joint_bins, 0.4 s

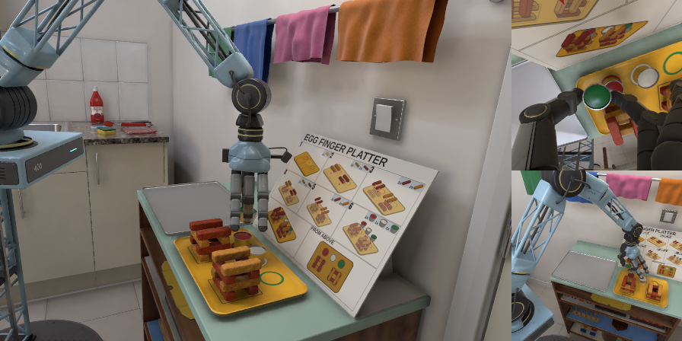R joints 6 36 -7 103 3 41 76, 710 -134 945, 0 -3 -100, 1 -100 3, 40, tips 0 -33 176, 30 116 164, 0 30 178, -30 117 164. Torso joints 519. Camera 672 -961 1277, 6 96 -27, 100 -5 5

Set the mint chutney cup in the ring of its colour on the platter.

153 145 125 95 133 144 113 42 128 128 128 128 128 128 128 128 128 128 128 128 128
